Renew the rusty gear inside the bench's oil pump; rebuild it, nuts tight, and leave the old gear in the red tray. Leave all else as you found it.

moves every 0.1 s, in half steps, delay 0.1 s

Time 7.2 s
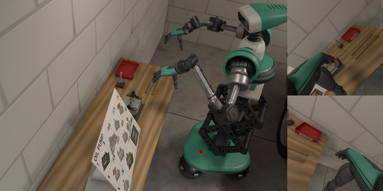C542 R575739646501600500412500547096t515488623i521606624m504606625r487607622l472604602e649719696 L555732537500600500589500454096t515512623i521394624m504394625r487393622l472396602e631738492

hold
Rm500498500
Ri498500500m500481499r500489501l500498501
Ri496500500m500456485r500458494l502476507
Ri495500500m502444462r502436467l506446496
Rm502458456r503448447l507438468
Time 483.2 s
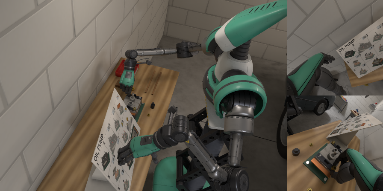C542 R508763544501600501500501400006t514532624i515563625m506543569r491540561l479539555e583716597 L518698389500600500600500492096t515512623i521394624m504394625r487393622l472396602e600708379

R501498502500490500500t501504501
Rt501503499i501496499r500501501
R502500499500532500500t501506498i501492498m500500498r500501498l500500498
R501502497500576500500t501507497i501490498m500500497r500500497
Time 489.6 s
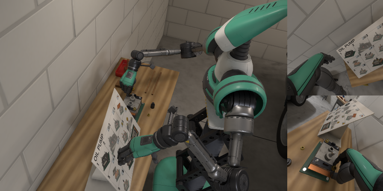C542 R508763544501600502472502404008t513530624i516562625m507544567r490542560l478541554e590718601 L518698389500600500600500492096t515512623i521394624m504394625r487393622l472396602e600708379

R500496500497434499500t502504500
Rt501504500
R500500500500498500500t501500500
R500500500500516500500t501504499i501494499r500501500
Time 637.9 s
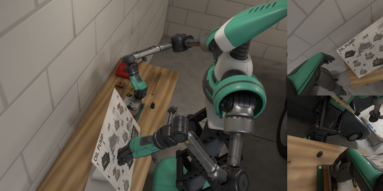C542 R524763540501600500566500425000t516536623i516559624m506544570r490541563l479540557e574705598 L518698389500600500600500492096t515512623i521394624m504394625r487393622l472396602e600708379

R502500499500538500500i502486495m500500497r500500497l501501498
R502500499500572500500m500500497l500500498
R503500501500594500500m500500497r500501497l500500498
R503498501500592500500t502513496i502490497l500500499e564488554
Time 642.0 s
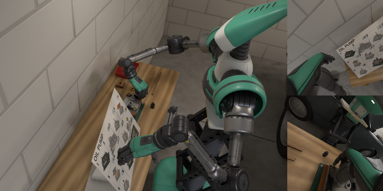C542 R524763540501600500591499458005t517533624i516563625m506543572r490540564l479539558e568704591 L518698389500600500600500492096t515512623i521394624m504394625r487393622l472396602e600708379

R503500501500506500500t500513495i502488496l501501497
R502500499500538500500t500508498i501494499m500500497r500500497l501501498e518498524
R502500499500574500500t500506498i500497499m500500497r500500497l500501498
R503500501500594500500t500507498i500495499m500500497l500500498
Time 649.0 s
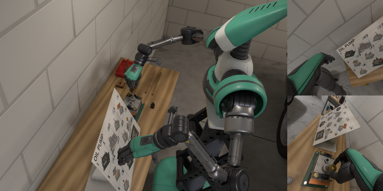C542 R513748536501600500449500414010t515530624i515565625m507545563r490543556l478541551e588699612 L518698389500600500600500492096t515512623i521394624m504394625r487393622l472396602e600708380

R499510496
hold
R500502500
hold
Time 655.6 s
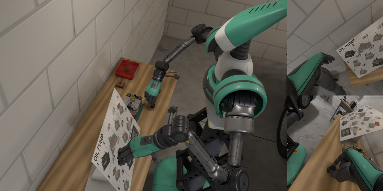C542 R545775541501600500462501408004t515532625i516560626m506543574r490540566l478539560e607698619 L518698389500600500600500492096t515512623i521394624m504394625r487393622l472396602e600708380

R500494500t501508497i502489497m500500497r500500497l501500497
R500488500t501510497i502489497m500500497
R500480500t501511497i501489497m500500497r500500497l501501497
R500478500t501513496i501488496m500500497r500500497
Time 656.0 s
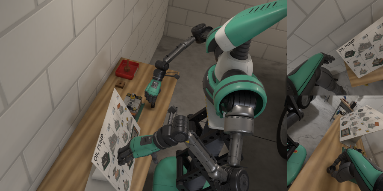C542 R545774541501600500462501408002t515533624i517558625m507543572r490540564l479539557e607698619 L518698389500600500600500492096t515512623i521394624m504394625r487393622l472396602e600708380

R500480500t502514495i502486495m500500497l500500498
R500486500t502516495i503485495m500500497r500500497l500500498
R500492500t502516495i503484494m500500497l500500498
Rt502517494i503483493m500500497r500501497l500501498
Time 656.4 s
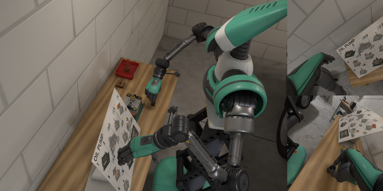C542 R544770541501600500462501408002t515534624i516557626m507544568r490540560l479540555e607696620 L518698389500600500600500492096t515512623i521394624m504394625r487393622l472396602e600708380

hold
Ri502483493m500500497l500501498
R500496500m500501498r499501499
R492480498
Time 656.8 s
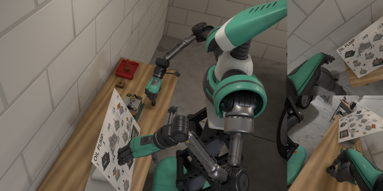C542 R544770541501600500462501408001t515534624i519557626m507544565r490541558l478541552e607696620 L518698389500600500600500492096t515512623i521394624m504394625r487393622l472396602e600708380

R478460495e485488503
R458438491500502500500t503517494m500501499r500501499l500501499
R442424488498504501500
R430418484
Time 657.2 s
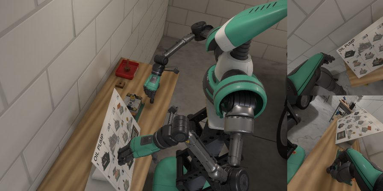C542 R540763540501600500461501408002t515534624i518557626m507545564r490542557l478541551e605695620 L518698389500600500600500492096t515512623i521394624m504394625r487393622l472396602e600708379

R427422483497504499500
R421426482t504517494r500501499
R420436483498504501500
R428460485
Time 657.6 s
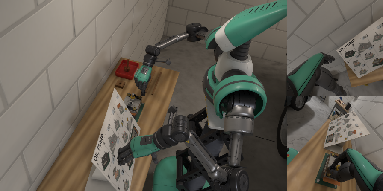C542 R525747537501600499459499409002t515534624i518557626m507545563r490542556l478542551e594696616 L518698389500600500600500492096t515512623i521394624m504394625r487393622l472396602e600708379

R442486488500504500500
R467506493
R489512498
R500510500
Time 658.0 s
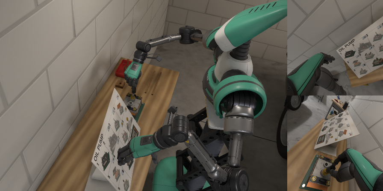C542 R513743534501600499457499410002t516534624i518557626m507545563r490543556l478542550e585698610 L518698389500600500600500492096t515512623i521394624m504394625r487393622l472396602e600708379

hold
hold
hold
R501502502498500504500t504517495
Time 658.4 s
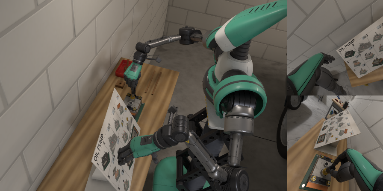C542 R513744534501600499457499410002t516534624i518557626m507545563r490543556l478542550e585699610 L518698389500600500600500492096t515512623i521394624m504394625r487393622l472396602e600708379

R501506502496500505500
R501508502498500504500
R500508500
R500514500
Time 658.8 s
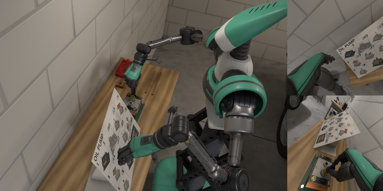C542 R513745534498600497457497410002t517534625i518557626m507545563r490543556l478542550e586699611 L518698389500600500600500492096t515512623i521394624m504394625r487393622l472396602e600708379

R502520499
R502520499
R500516500
hold
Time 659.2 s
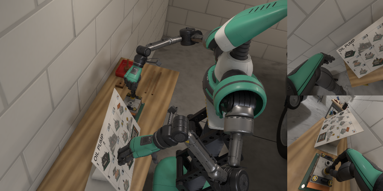C542 R513749534498600497457497410002t518533625i518557626m507545563r490543556l478542550e587700611 L518698389500600500600500492096t515512623i521394624m504394625r487393622l472396602e600708379

R500502500t502513496i501487495
Rt500504499i500496499
Rt500499500i500501500
Rt500499500i500501500
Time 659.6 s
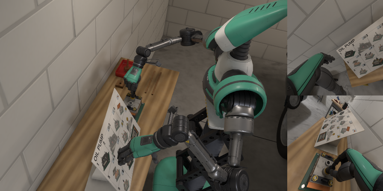C542 R513750534498600497457497410003t518533625i517558626m507545563r490543556l478542550e587701610 L518698389500600500600500492096t515512623i521394624m504394625r487393622l472396602e600708379

Rt500498500i500502500
Rt500498500i500502500
Rt500495500i500506500m500500502r500499501l500499501
Rt499493500i499508500m500499505r500499502l501497503
Rt498495500i498507500m500500506r500498506l500499504
Rt498498500m500500506r500499504l501499506
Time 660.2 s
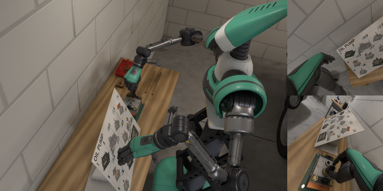C542 R513750534498600497457497410012t517527625i517564626m507545565r490542557l478541552e587701610 L518698389500600500600500492096t515512623i521394624m504394625r487393622l472396602e600708379

Rm500500503l501499505
Rm500500502r500498503l500500503
Rm500500502r500498503l500500502
Rr500499503l500500502
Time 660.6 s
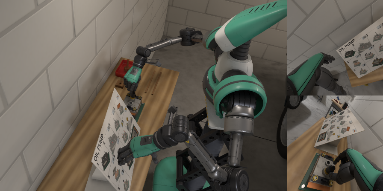C542 R513750534498600497457497410016t515525625i515568626m507545570r490540561l479539557e587701610 L518698389500600500600500492096t515512623i521394624m504394625r487393622l472396602e600708379

Rm499500502r500500502
hold
Rm500500501r500501501
R500498500m500499501r500501501
R500484500r500501501
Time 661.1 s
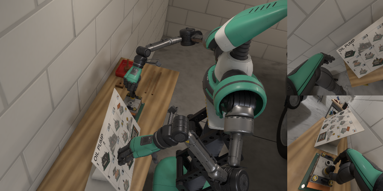C542 R513750534498600497457497410016t515525625i515568626m506544573r490540565l478539559e587701610 L518698389500600500600500492096t515512623i521394624m504394625r487393622l472396602e600708379

R502468503t500499499i500501499m500499501
R514456517500506500500t500494499i500507499m500500501
R527452535502512499500t500489500i500511500
R544448553501518497500
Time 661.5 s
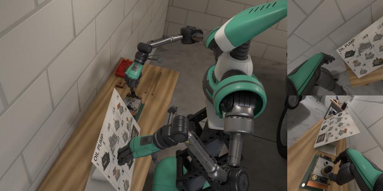C542 R514743536498600497454497411020t515522624i515572625m506544574r490540566l478539559e588699612 L518698389500600500600500492096t515512623i521394624m504394625r487393622l472396602e600708379

R553446563501520497500
R558448570502522496500
R558448570502524496500
R558448570502524496500
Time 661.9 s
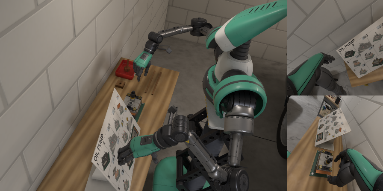C542 R525733549499600499442499419032t515514625i515579626m506544574r490540566l478539559e601689621 L518698389500600500600500492096t515512623i521394624m504394625r487393622l472396602e600708379

R554448568503522498500
R546458556502518499500
R535472542501514497500
R518490524501508497500
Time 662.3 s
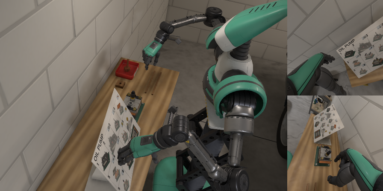C542 R535723562500600500430500428032t515514625i515579626m506544574r490540566l478539559e619673626 L518698389500600500600500492096t515512623i521394624m504394625r487393622l472396602e600708379

R508504512
hold
hold
hold
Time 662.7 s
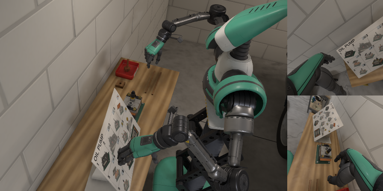C542 R537723564501600501429501430032t515514625i515579626m506544574r490540566l478539559e624669626 L518698389500600500600500492096t515512623i521394624m504394625r487393622l472396602e600708379

hold
hold
hold
hold
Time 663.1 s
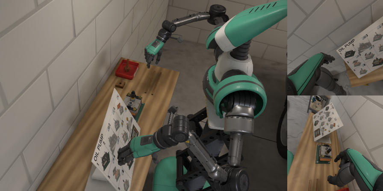C542 R537723564501600501429501430032t515514625i515579626m506544574r490540566l478539559e624669626 L518698389500600500600500492096t515512623i521394624m504394625r487393622l472396602e600708379

hold
hold
hold
hold
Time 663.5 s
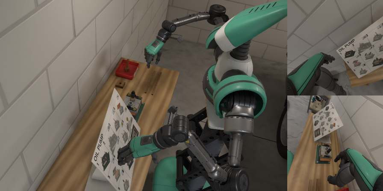C542 R537723564501600501429501430032t515514625i515579626m506544574r490540566l478539559e624669626 L518698389500600500600500492096t515512623i521394624m504394625r487393622l472396602e600708379

done
